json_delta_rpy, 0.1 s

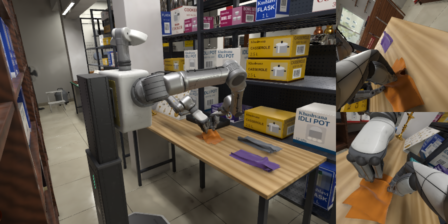R 634 -26 64, -14 1 -99, 6 100 0, 0, tips 18 48 134, 18 63 135, 7 48 68, -11 47 60. L 566 -15 60, 36 -2 -93, 0 100 -2, 0, tips 17 -44 135, 17 -60 135, 7 -49 67, -11 -47 60. Base. Camera -340 -1016 597, 51 82 -28, 84 -54 -6

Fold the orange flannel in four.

{"right": {"position": {"x": 0.1, "y": 0.1, "z": -3.5}}, "left": {"position": {"x": -0.3, "y": 1.1, "z": -4.1}}}
